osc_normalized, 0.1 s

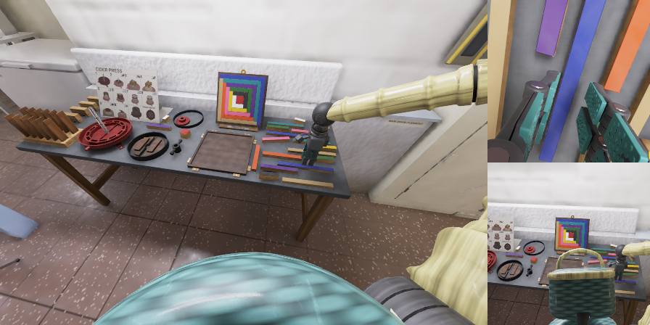R 640 -376 775, 0 0 -100, 95 -32 0, 31. Base. Camera 129 -11 1346, 68 -9 -73, -13 -99 0

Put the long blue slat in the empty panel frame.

[0.000, -0.001, -0.043, 0.000, 0.000, 0.000, 0.44, 0.000, 0.000, 0.000]
